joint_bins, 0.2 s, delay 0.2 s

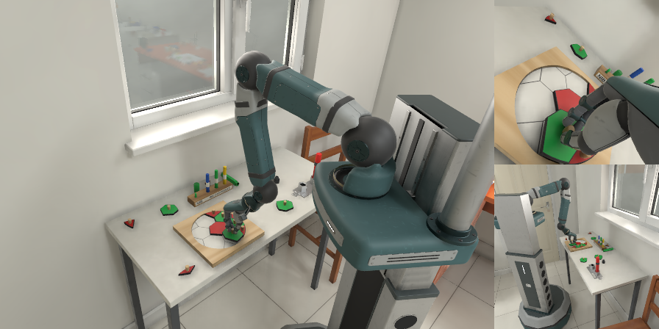R joints 47 69 128 -53 5, 327 -263 51, 3 5 -100, 63 -78 -2, 5, tips 15 33 125, 24 53 126, 7 53 125. Torso joints 791. Base. Camera 418 620 859, -13 -84 -52, -99 12 4

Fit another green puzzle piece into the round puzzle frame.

128 129 127 128 128 0 128 128 128 128 128 128 128 128 128 128 128 128 128
